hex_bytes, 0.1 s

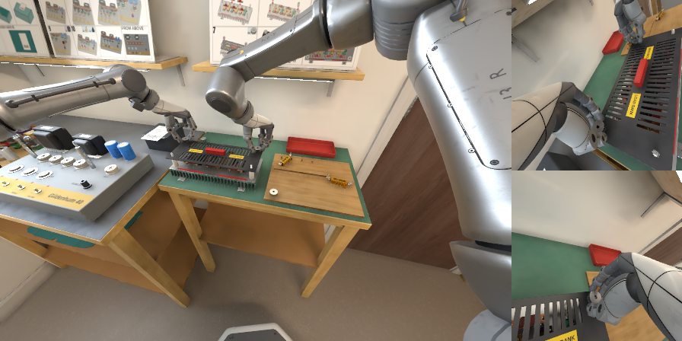R 6 325 495, 0 100 0, 78 0 62, 17, tips 16 35 134, 26 68 135, 6 68 135, -11 44 67. L -264 324 558, 0 100 -1, -80 -1 -60, 18, tips 16 -35 134, 26 -69 135, 7 -69 136, -11 -44 67. Base. Head -5 41. Camera 420, 0 65 76, 100 0 0

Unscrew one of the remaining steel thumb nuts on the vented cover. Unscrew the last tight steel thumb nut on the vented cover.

7FD7FB80080980755BFA68008008008008008008008008008008077F28008008007FE8015E2F8A8017ED8007FE81080180080E7FC8008007E8800800800800800
